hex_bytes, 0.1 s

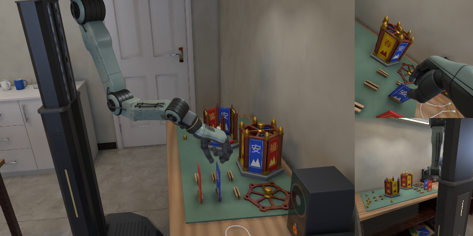R 114 587 991, 7 100 0, 100 -7 0, 21, tips 19 36 149, 31 76 150, 8 76 150, -14 48 80. Base. Camera 774, -3 38 92, 100 7 0

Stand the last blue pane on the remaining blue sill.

7F381881E800800800D0B800800800800800800800800800800800800800800800
